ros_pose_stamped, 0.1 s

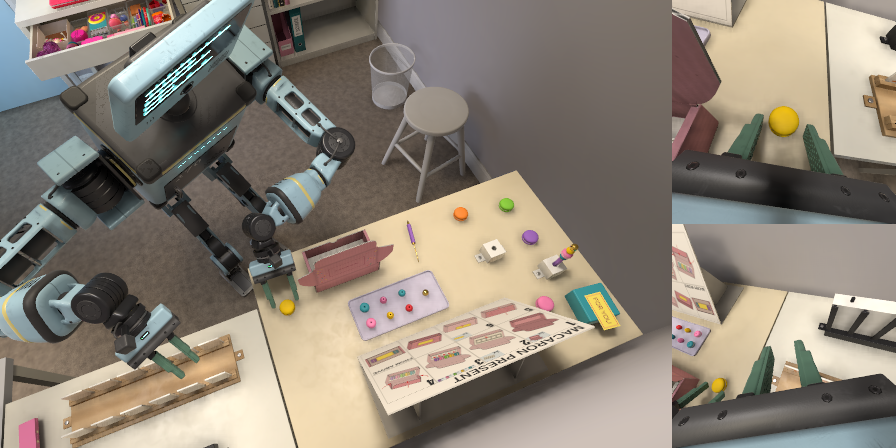R 531 -380 960, 73 1 -68, 0 -100 -2, 28. L 525 -134 771, 63 -38 -68, -53 -85 -1, 53. Base. Camera 879 -253 1752, -35 34 -87, 77 64 -6
right_pose: {position: {x: 0.5311, y: -0.3801, z: 0.9605}, orientation: {x: -0.916, y: 0.004, z: -0.401, w: 0.009}}
right_gripper: {position: 0.0278}
left_pose: {position: {x: 0.5252, y: -0.1341, z: 0.7713}, orientation: {x: 0.882, y: -0.252, z: 0.385, w: 0.106}}
left_gripper: {position: 0.0530}
base: {forward: 0.0000, left: 0.0000, turn_left: 0.000}

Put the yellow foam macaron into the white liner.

right_pose: {position: {x: 0.5311, y: -0.3800, z: 0.9606}, orientation: {x: -0.916, y: 0.004, z: -0.401, w: 0.009}}
left_pose: {position: {x: 0.5289, y: -0.1374, z: 0.7592}, orientation: {x: 0.880, y: -0.251, z: 0.388, w: 0.108}}
left_gripper: {position: 0.0500}
base: {forward: -0.0001, left: 0.0002, turn_left: 0.000}
